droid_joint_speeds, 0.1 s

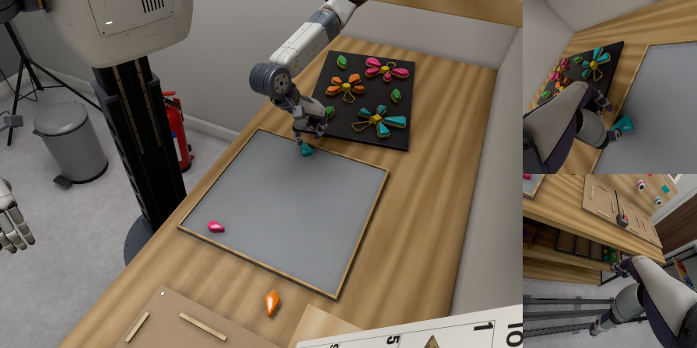R joints 80 124 -146 141 -16 -27 76, 190 -370 85, 0 0 -100, 100 0 0, 96, tips 15 -12 123, 21 106 124, 4 106 125, -13 107 122, -28 104 102. L joints 50 56 -97 128 32 -108 157, 332 300 53, 0 0 -100, -21 -98 0, 22, tips 15 -21 124, 15 -72 126, 7 -43 74, -9 -40 66, -21 -39 59. Torso joints 783. Base. Camera 876 -247 724, -56 40 -73, 60 80 -2

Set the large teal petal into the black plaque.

[0.00, -0.01, 0.01, -0.01, 0.01, 0.00, 0.00, 0.00, 0.000, 0.000, 0.000, 0.000, 0.000, 0.000, 0.000, 0.000, 0.000, 0.000, 0.000, 0.000, 0.000, 0.000, 0.000, -0.01, -0.02, -0.03, -0.01, -0.06, 0.02, -0.05, 0.77, 0.000, 0.000, 0.000, 0.000, 0.000, 0.000, 0.000, 0.000, 0.000, 0.000, 0.000, 0.000, 0.000, 0.000, 0.000, 0.000, 0.000, 0.000, 0.00]
